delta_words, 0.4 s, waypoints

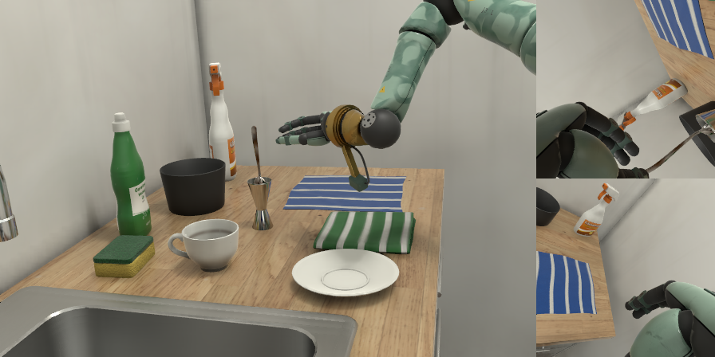R 365 54 988, 0 100 0, -47 0 88, 81, tips 13 -10 103, 18 89 104, 3 90 105. L 15 214 951, -93 21 31, -29 14 -95, 14, tips 13 -26 104, 18 -52 105, 4 -53 105. Camera 1297, -2 29 96, 100 7 0

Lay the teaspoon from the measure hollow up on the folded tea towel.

R right 0 L left 9 down 16 away 19 cw 3 tipleft 8t500500500i500500500m500500500
